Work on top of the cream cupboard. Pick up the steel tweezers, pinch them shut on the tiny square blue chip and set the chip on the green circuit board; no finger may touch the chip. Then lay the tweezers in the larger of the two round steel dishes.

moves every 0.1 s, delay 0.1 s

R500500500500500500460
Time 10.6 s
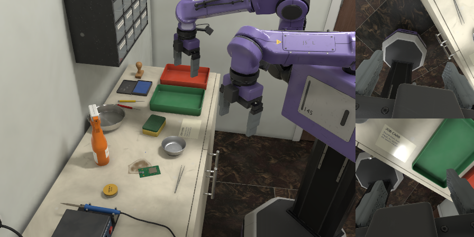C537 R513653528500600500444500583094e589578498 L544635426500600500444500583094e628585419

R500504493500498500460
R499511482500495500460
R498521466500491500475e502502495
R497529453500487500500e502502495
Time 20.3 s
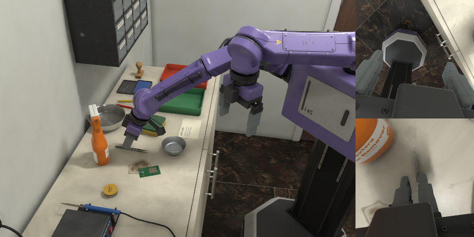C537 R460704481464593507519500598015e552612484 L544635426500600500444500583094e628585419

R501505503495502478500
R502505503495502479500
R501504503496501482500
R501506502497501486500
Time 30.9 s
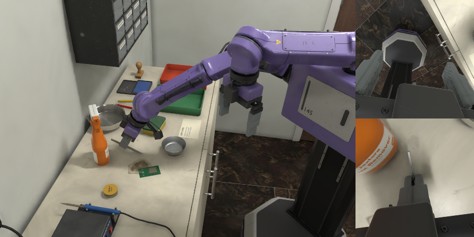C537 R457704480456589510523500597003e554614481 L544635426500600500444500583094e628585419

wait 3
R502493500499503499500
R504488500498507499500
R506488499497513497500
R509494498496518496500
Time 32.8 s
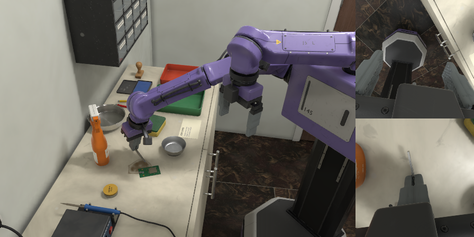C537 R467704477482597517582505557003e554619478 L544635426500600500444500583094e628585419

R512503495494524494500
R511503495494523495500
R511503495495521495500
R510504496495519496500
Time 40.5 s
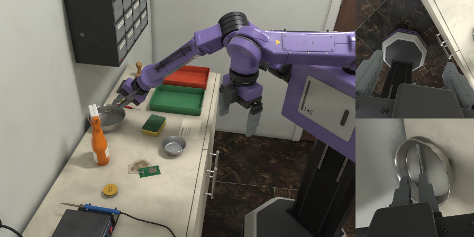C537 R449687524431570517570571493016e552598500 L544635426500600500444500583094e627585419

R533475503
R522484503
hold
hold
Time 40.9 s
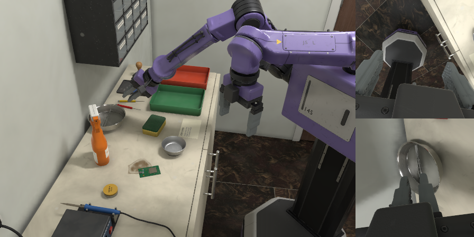C537 R457681525431570517570571493016e558590502 L544635426500600500444500583094e627585419

hold
hold
hold
hold
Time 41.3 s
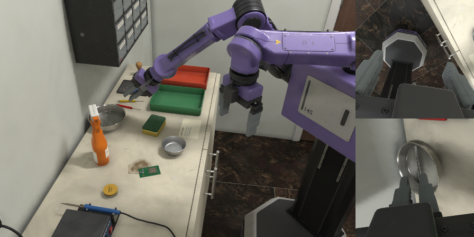C537 R457681525431570517570571493016e559590502 L544635426500600500444500583094e628585419

hold
hold
hold
hold
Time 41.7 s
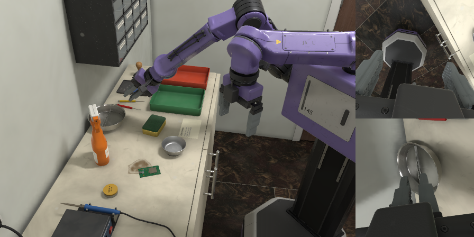C537 R457681525431570517570571493016e559590502 L544635426500600500444500583094e628585419

done
